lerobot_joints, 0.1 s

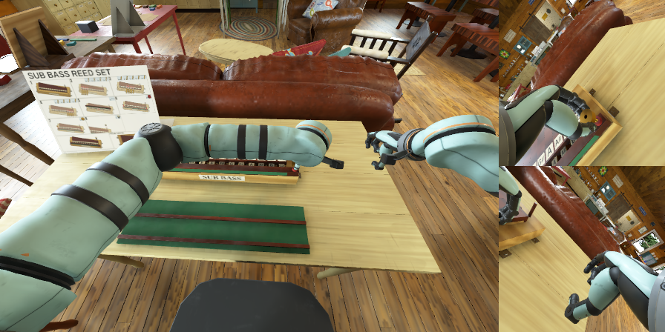R joints 33 77 -18 126 77 -87 77, 491 -311 960, 10 0 -99, 99 0 10, 29, tips 13 11 91, 13 67 91, 5 37 62. L joints 90 14 -73 87 76 -105 118, 501 -119 909, 0 0 -100, -100 10 0, 19, tips 14 -22 105, 21 -55 106, 6 -53 105. Torso joints 217. Base. Camera 156 2 1332, 61 4 -79, 6 -100 -1
{"right_j1.pos": 33.5, "right_j2.pos": 77.2, "right_j3.pos": -17.9, "right_j4.pos": 126.4, "right_j5.pos": 76.7, "right_j6.pos": -86.7, "right_j7.pos": 77.4, "right_grip.pos": 35, "right_thumb_x.pos": 13.1, "right_thumb_y.pos": 10.8, "right_thumb_z.pos": 90.6, "right_index_x.pos": 13.0, "right_index_y.pos": 67.4, "right_index_z.pos": 91.3, "right_middle_x.pos": 5.3, "right_middle_y.pos": 36.5, "right_middle_z.pos": 62.0, "left_j1.pos": 89.6, "left_j2.pos": 14.2, "left_j3.pos": -72.6, "left_j4.pos": 87.2, "left_j5.pos": 75.7, "left_j6.pos": -104.7, "left_j7.pos": 118.3, "left_grip.pos": 24, "left_thumb_x.pos": 13.8, "left_thumb_y.pos": -22.3, "left_thumb_z.pos": 104.5, "left_index_x.pos": 20.6, "left_index_y.pos": -54.8, "left_index_z.pos": 105.7, "left_middle_x.pos": 5.7, "left_middle_y.pos": -53.4, "left_middle_z.pos": 105.3, "t1.pos": 216.9, "forward.pos": 0.0, "left.pos": 0.0, "turn_left.pos": 0.0}

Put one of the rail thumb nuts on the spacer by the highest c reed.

{"right_j1.pos": 33.5, "right_j2.pos": 77.3, "right_j3.pos": -17.9, "right_j4.pos": 126.5, "right_j5.pos": 76.8, "right_j6.pos": -86.8, "right_j7.pos": 77.5, "right_grip.pos": 35, "right_thumb_x.pos": 13.2, "right_thumb_y.pos": 10.6, "right_thumb_z.pos": 90.6, "right_index_x.pos": 13.1, "right_index_y.pos": 67.3, "right_index_z.pos": 91.2, "right_middle_x.pos": 5.4, "right_middle_y.pos": 36.6, "right_middle_z.pos": 62.1, "left_j1.pos": 89.5, "left_j2.pos": 14.2, "left_j3.pos": -72.7, "left_j4.pos": 87.9, "left_j5.pos": 75.8, "left_j6.pos": -105.2, "left_j7.pos": 119.1, "left_grip.pos": 5, "left_thumb_x.pos": 15.5, "left_thumb_y.pos": -38.7, "left_thumb_z.pos": 100.1, "left_index_x.pos": 18.8, "left_index_y.pos": -44.9, "left_index_z.pos": 102.8, "left_middle_x.pos": 5.3, "left_middle_y.pos": -46.7, "left_middle_z.pos": 102.8, "t1.pos": 216.8, "forward.pos": -0.1, "left.pos": 0.0, "turn_left.pos": 0.0}
